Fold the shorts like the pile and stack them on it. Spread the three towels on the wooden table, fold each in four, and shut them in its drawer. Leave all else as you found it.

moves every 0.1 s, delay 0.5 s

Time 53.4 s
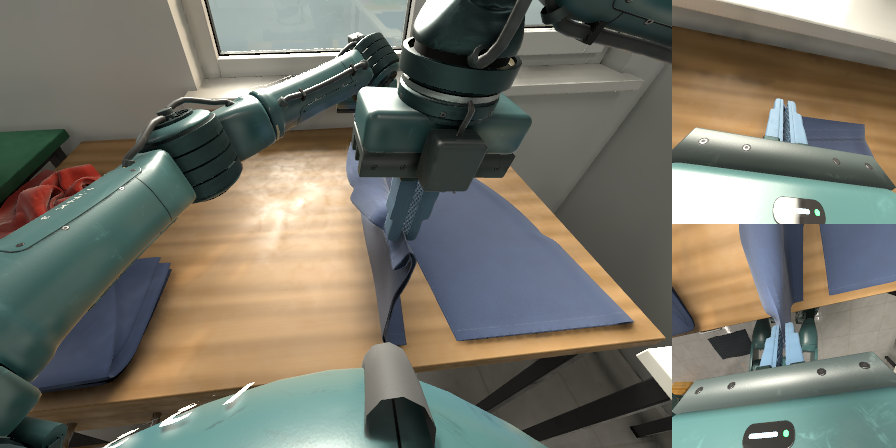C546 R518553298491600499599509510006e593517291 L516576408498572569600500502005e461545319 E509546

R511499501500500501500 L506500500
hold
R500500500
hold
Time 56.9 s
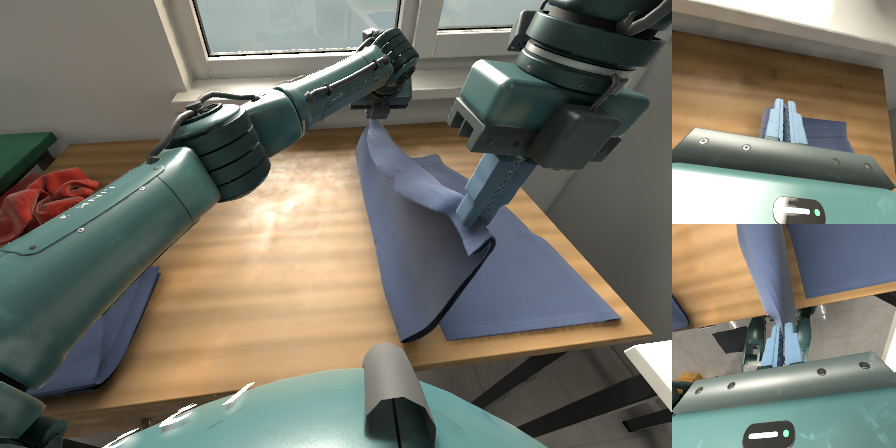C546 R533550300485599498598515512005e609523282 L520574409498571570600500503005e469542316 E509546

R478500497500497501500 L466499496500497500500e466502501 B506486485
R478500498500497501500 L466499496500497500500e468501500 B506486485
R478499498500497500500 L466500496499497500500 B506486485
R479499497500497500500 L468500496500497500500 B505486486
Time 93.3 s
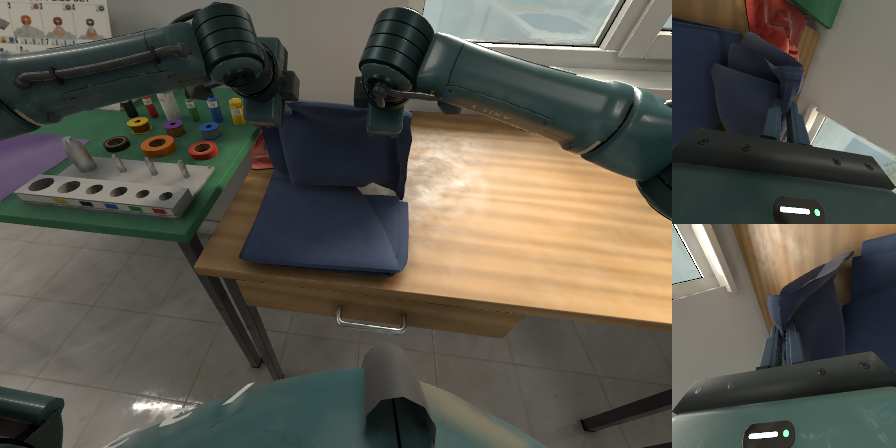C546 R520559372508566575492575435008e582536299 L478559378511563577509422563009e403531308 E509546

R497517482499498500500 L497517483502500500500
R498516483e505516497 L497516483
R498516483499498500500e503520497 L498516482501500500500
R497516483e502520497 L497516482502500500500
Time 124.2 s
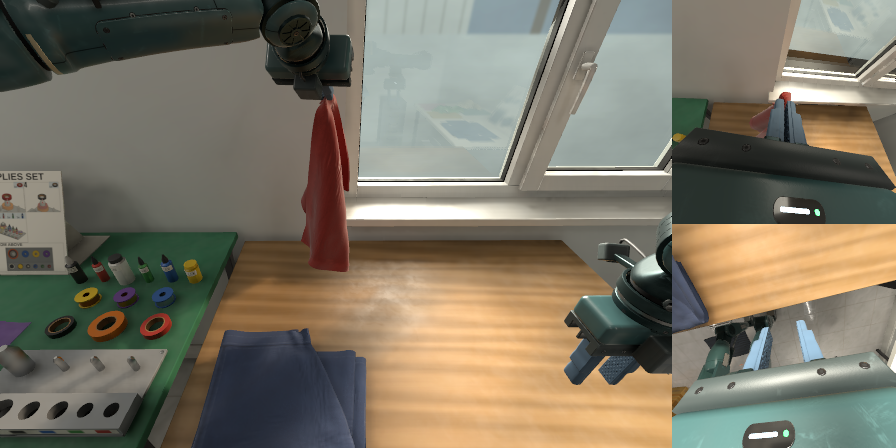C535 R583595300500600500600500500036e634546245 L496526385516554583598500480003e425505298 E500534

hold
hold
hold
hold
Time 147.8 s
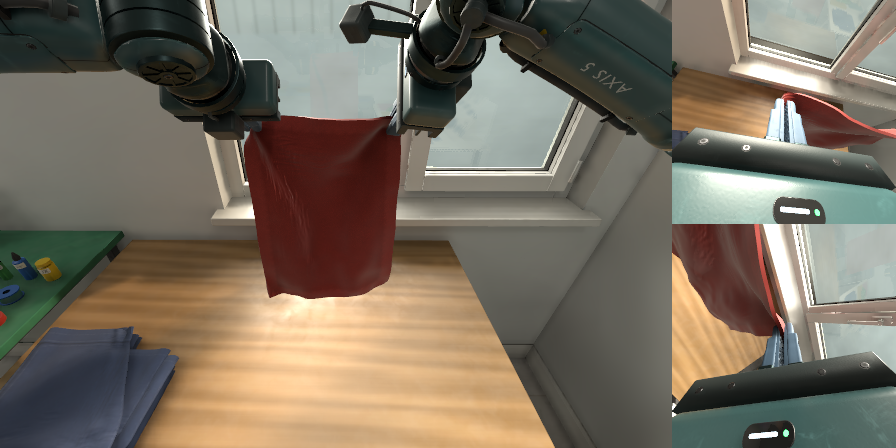C535 R521530355487569571505429570003e593527300 L471530355500554584600500500003e400502283 E500534

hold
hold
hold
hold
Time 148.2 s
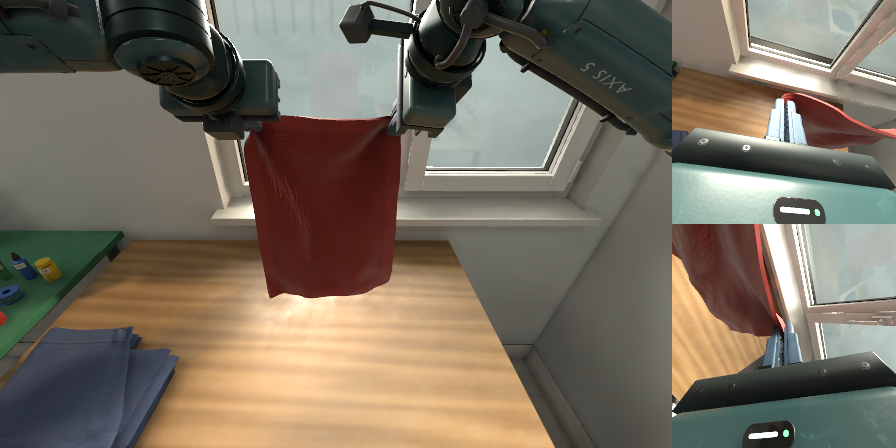C535 R521530355487569571505429570003e593527300 L471530355500554584600500500003e400502283 E500534

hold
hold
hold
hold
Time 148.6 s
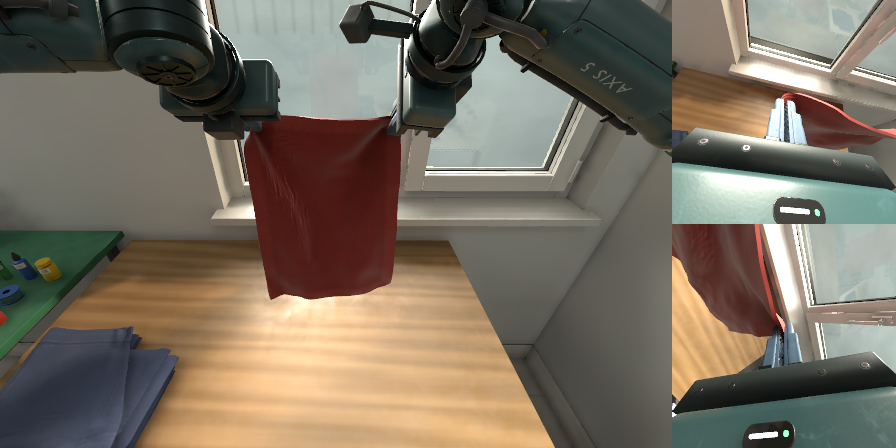C535 R521530355487569571505429570003e593527300 L471530355500554584600500500003e400502283 E500534

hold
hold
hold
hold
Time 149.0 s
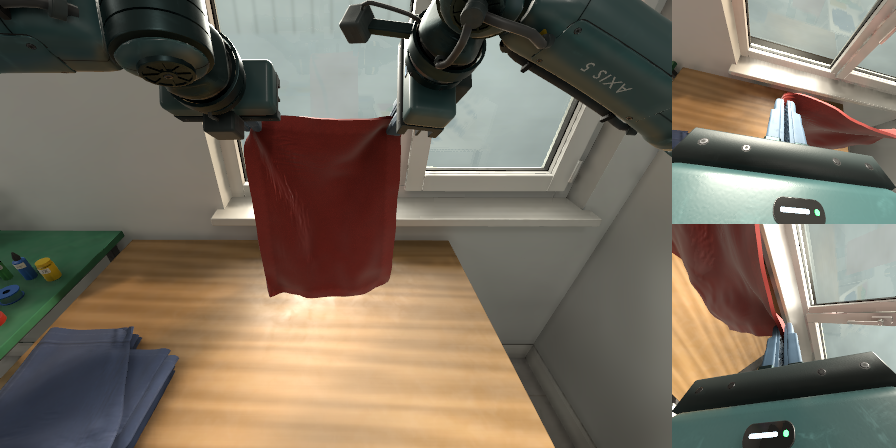C535 R521530355487569571505429570003e593527300 L471530355500554584600500500003e400502283 E500534

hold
B501503503
B502508506
B503512508
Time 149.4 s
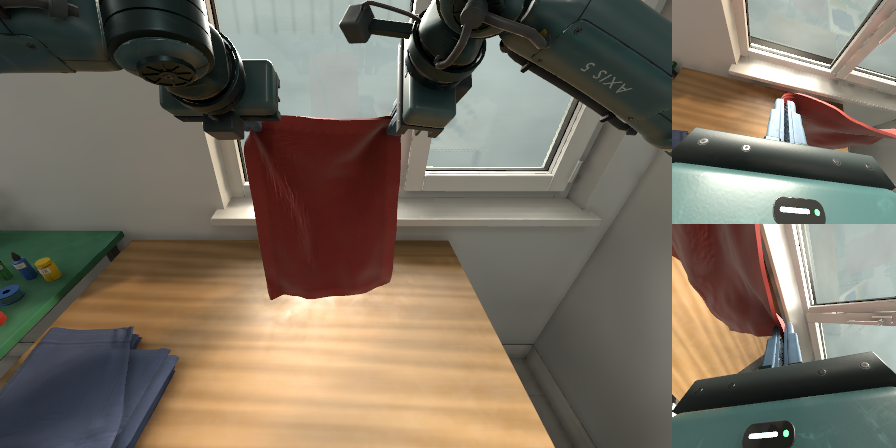C535 R521530355487569571505429570003e593527300 L471530355500554584600500500003e400502283 E500534

B503516511
B504519513
B505522516
B506525518
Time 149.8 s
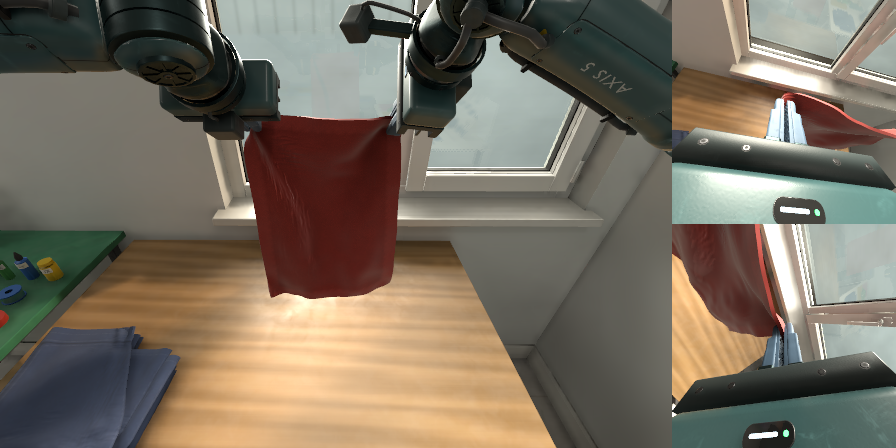C535 R521530355487569571506429570003e593527300 L470530355500554584600500500003e400502283 E500534

B506529520
B507531522
B507533523
B507534524
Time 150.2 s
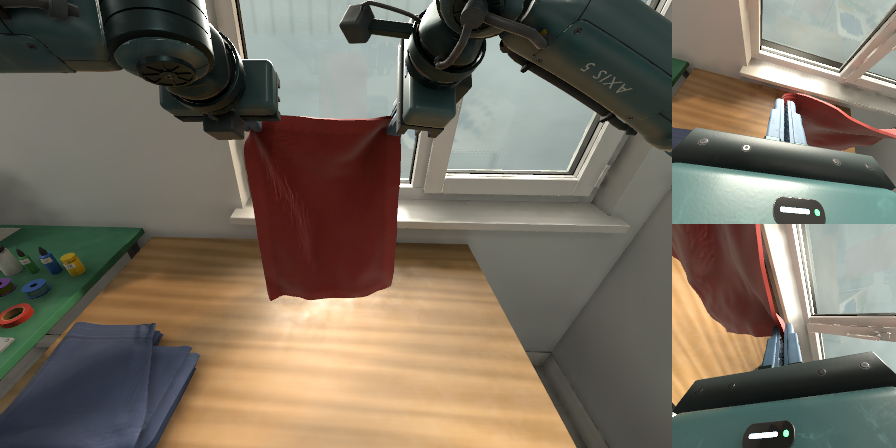C535 R521530355487569571506429570003e594527299 L471530355500554584600500500003e402502283 E500534

B508536526
B508537527
B508538526
B508538526
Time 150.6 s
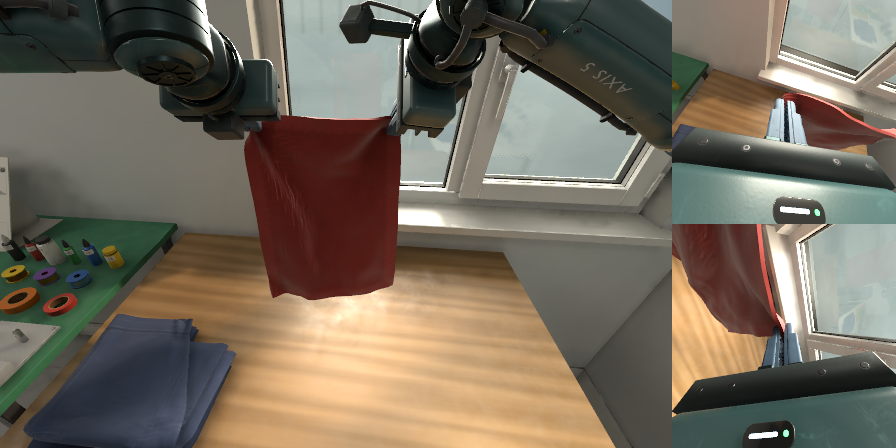C535 R521530355487569571505429570003e595527299 L471530355500554584600500500003e403502283 E500534

B508538527
B508537527
B507535525
B507534524
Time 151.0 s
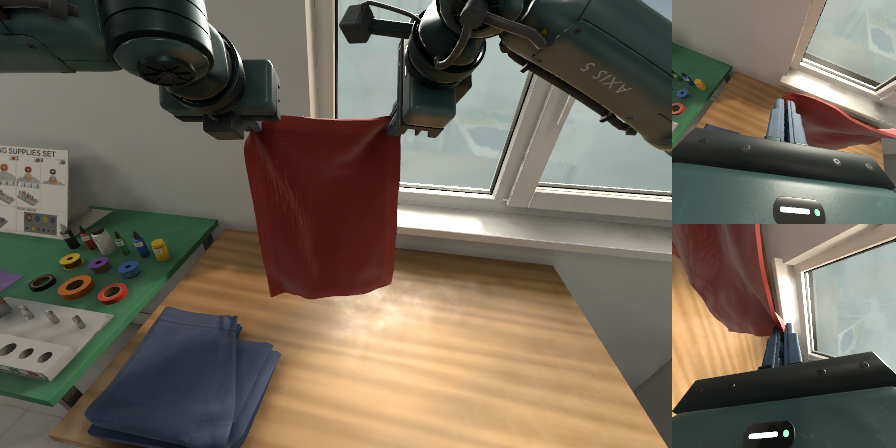C535 R521530355487569571505429570003e596527298 L471530355500554584600500500003e403502283 E500534

B507532523
B507530521
B506527519
B505524517
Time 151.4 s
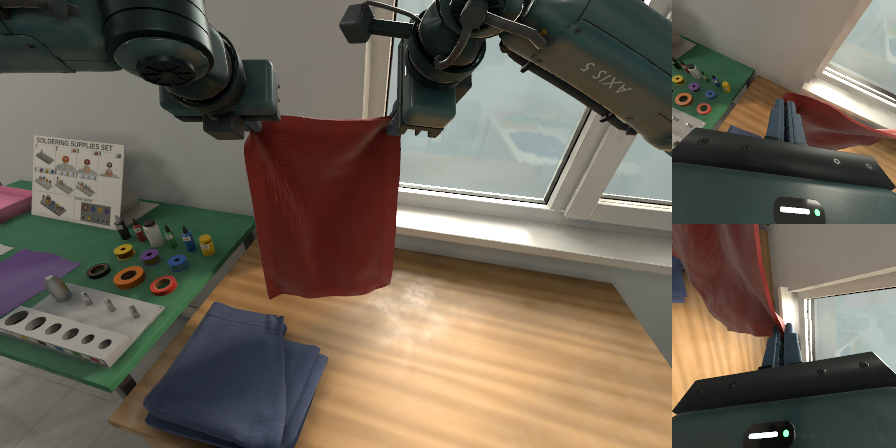C535 R521530355487569571505429570003e596527298 L471530355500554584600500500003e403502283 E500534

B504521515
B504518513
B503514510
B503510507
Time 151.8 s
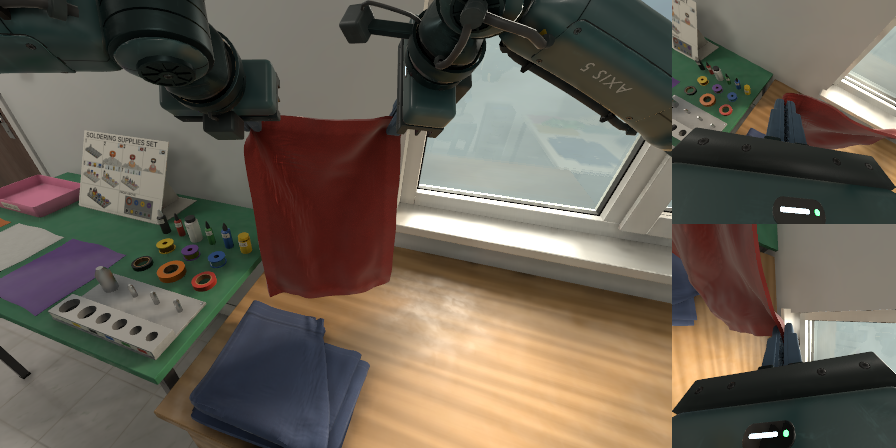C535 R521530355487569571505429570003e595527299 L471530355500554584600500500003e402502283 E500534

B502506504
hold
hold
hold
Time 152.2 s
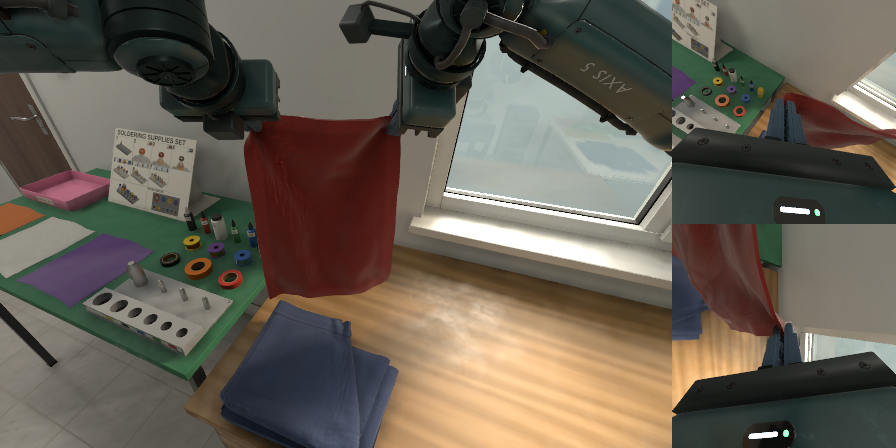C535 R521530355487569571505429570003e594527299 L471530355500554584600500500003e401502283 E500534

hold
hold
hold
hold
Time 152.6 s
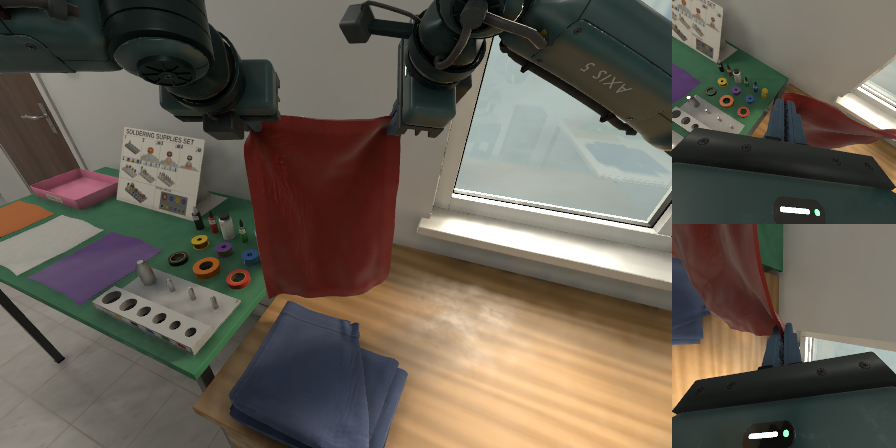C535 R521530355487569571505429570003e593527300 L471530355500554584600500500003e400502283 E500534

hold
hold
hold
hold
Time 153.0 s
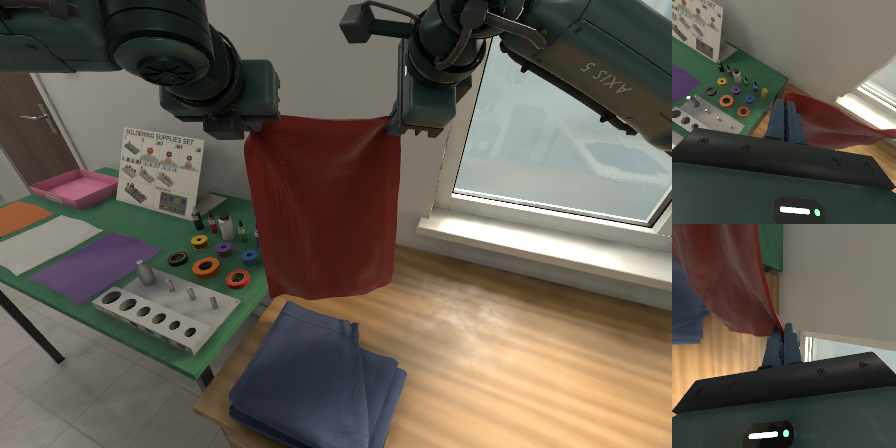C535 R521530355487569571505429570003e593527300 L471530355500554584600500500003e400502283 E500534

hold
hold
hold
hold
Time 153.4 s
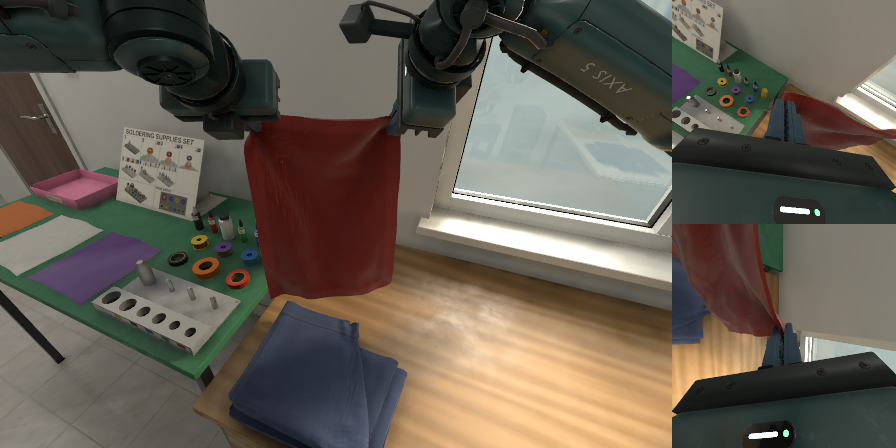C535 R521530355487569571505429570003e593527300 L471530355500554584600500500003e400502283 E500534

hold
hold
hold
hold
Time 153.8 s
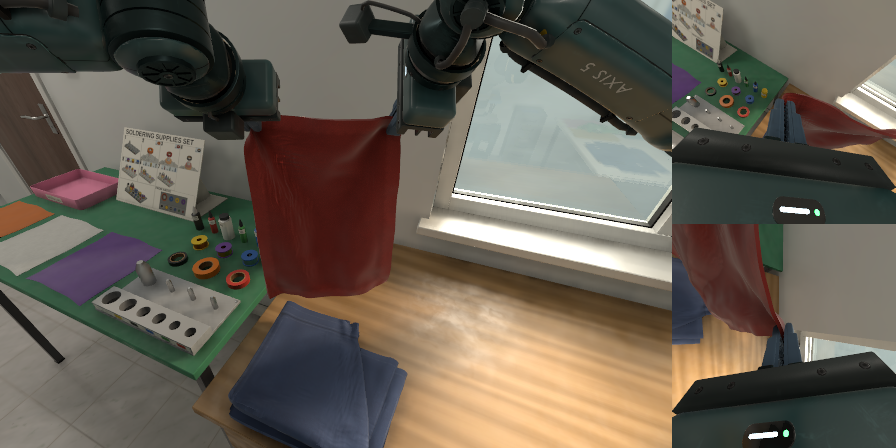C535 R521530355487569571505429570003e593527300 L471530355500554584600500500003e400502283 E500534

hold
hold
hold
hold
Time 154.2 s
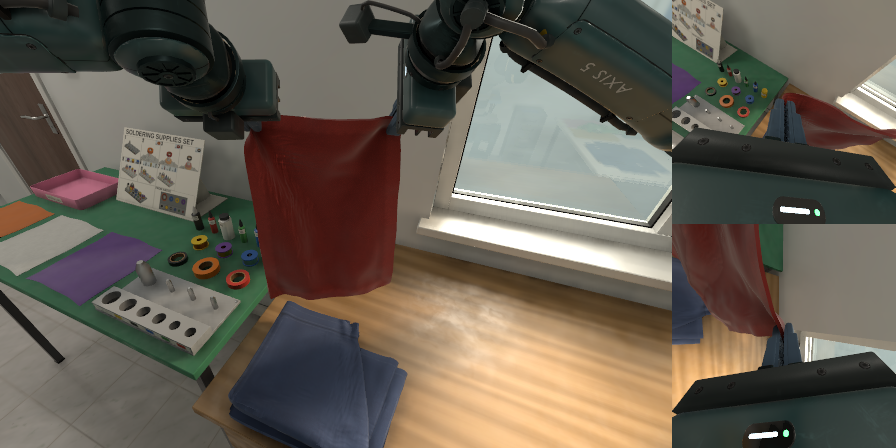C535 R521530355487569571505429570003e593527300 L471530355500554584600500500003e400502283 E500534

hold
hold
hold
R500503500 L500503500
R500510500e500509500 L500510500e500509500
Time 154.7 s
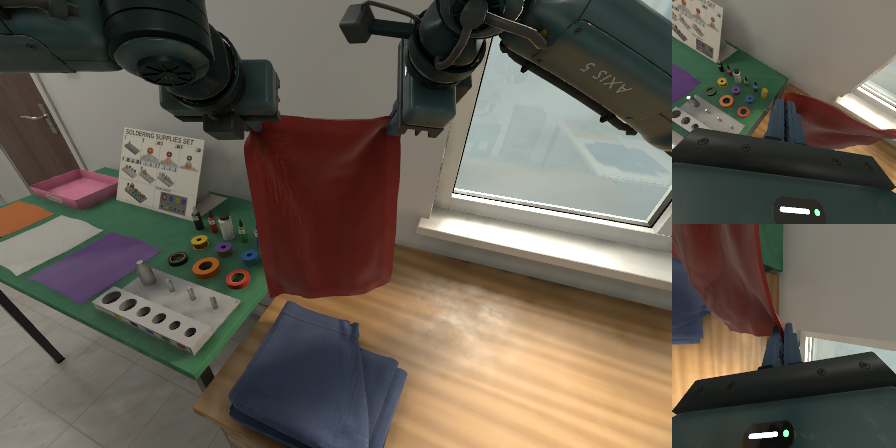C535 R521530355487569571505429570003e593527300 L471530355500554584600500500003e400502283 E500534

R500518500e500518500 L500518500e500518500
R500522500e500522500 L500522500e500522500
R500522500e500521500 L500522500e500521500
R500519500e499519500 L500518500e500520499
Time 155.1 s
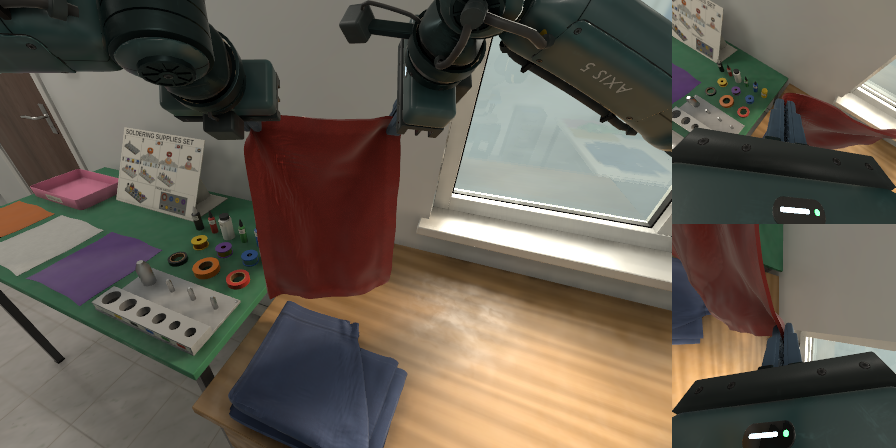C535 R521530355487569571505429570003e593527300 L471530355500554584600500500003e400502283 E500534

R500511500e499514500 L500511500e500514499
hold
hold
hold
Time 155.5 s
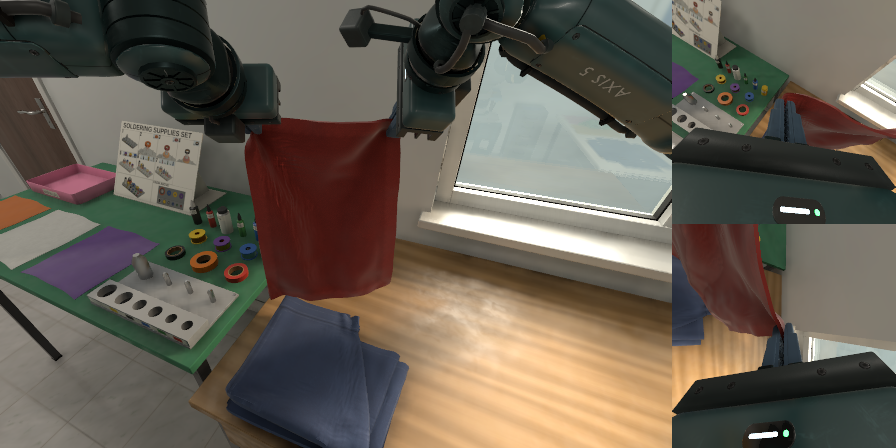C535 R521531355487569571506429570003e593526300 L471531355500554584600500500003e400502283 E500534

hold
R500501500
hold
hold
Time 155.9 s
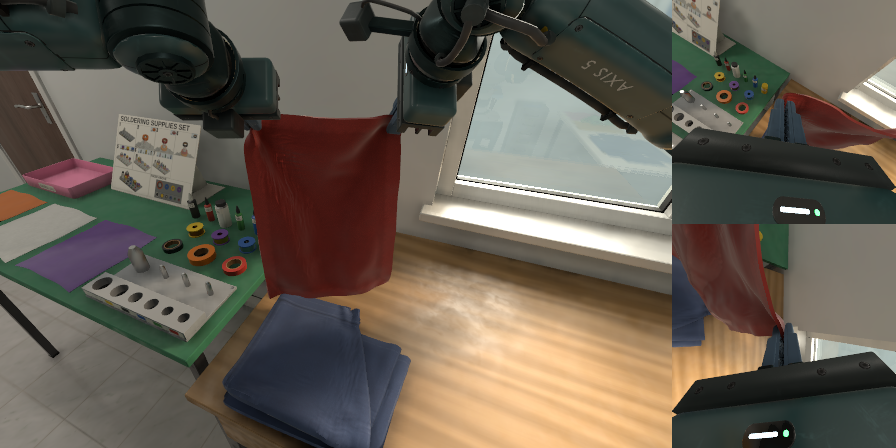C535 R521530355487569571505429570003e593527300 L471530355500554584600500500003e400502283 E500534

hold
hold
hold
hold
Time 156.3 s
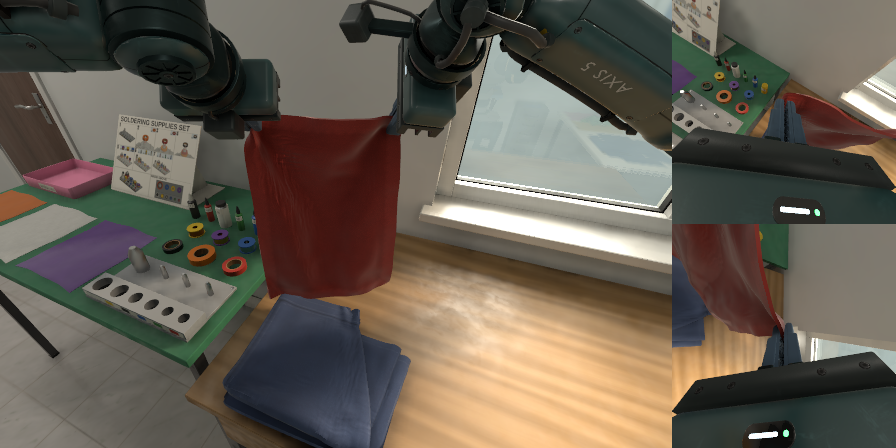C535 R521530355487569571505429570003e593527300 L471530355500554584600500500003e400502283 E500534

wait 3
R504500522502498498500 L507501512499499500500
R507501544505497496500 L514502524497498500500
R509503553506496496500 L517503530496498500500
R509503552506496496500 L516503529497498499500
R508502550507495496500 L515503527497497499500
R508503550508495495500 L515504527497497500500
R508505551508495495500 L516505528496498500500
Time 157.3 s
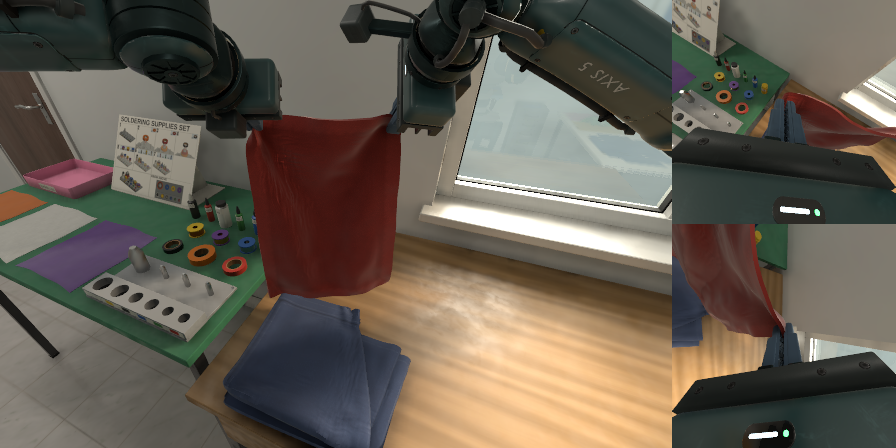C535 R521530359487568572504428569003e593527300 L472530357499555584600500501003e402502285 E500534

R507506550507495495500 L516506528496498499500
R507507548508495495500 L514507526496497499500
R507507546509495495500 L513508524496497499500e530505510
R506509542508495495500 L513508522497497500500
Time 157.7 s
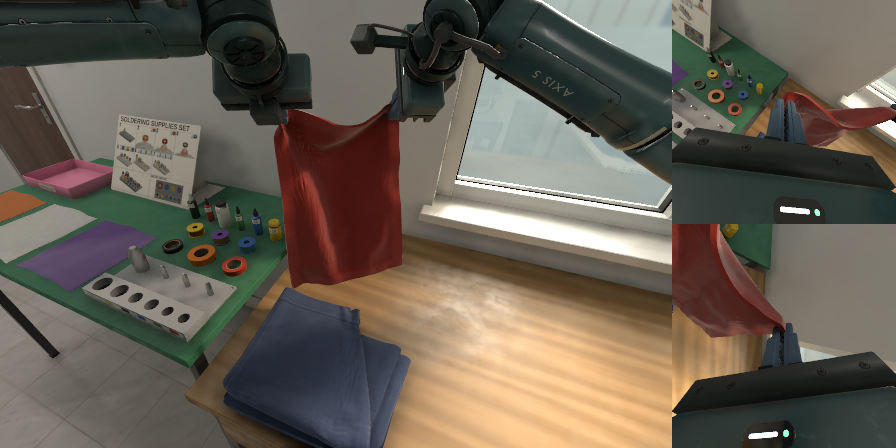C535 R525531381487563577495422563003e589529302 L479532370497559580600500505003e414503292 E500534

R504510539508495494500 L511509520497497500500
R503510535508495494500 L509510518496497499500
R502510531508495495500 L508510516496497499500
R501511527508495495500 L508511514496497500500
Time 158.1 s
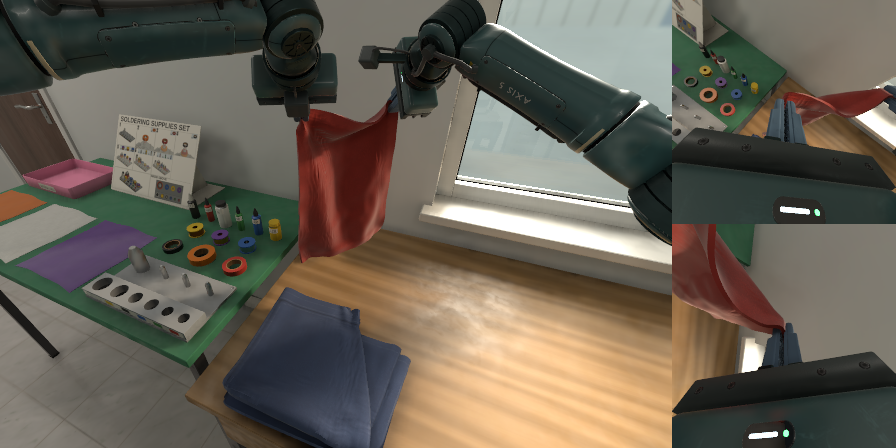C535 R528533403485555582485417554003e582532305 L486534382494565576600499508003e427506299 E500534

R501512523508495495500 L507512511496497500500
R499512518508495495500 L504512508496497499500
R498512514508495494500 L503512506496497499500
R498513510507496495500 L502513504496498500500
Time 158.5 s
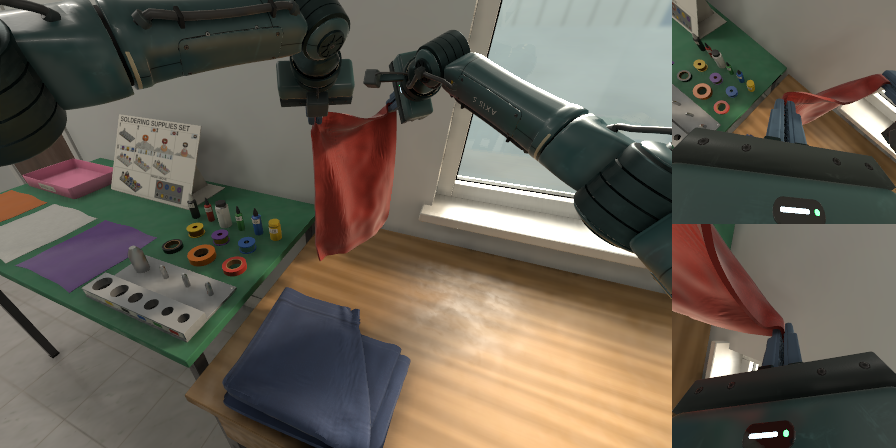C535 R530538421483547587475413543003e571534308 L491538391491569572599499513003e439509302 E500534

R498515507506497496500 L501514502497498500500
R497517504504498498500 L499517501
R497520502 L498520500
R500523499 L499522499
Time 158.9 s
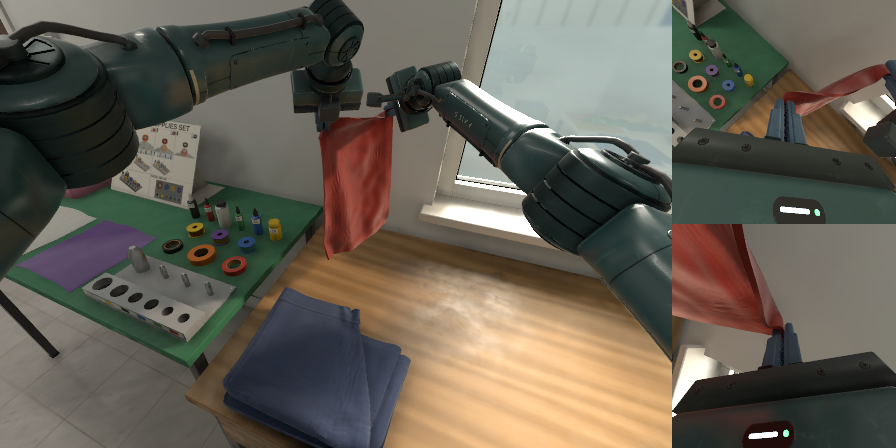C535 R531543431479538590466411530003e559536310 L493543396489574567599499517003e450515304 E500534

R503525496499499499500 L503524496499501500500
R512526489497499499500 L511526489499504500500e490503502
R518527482496499499500 L518526482499505500500
R522528477495498499500 L521525478498506500500
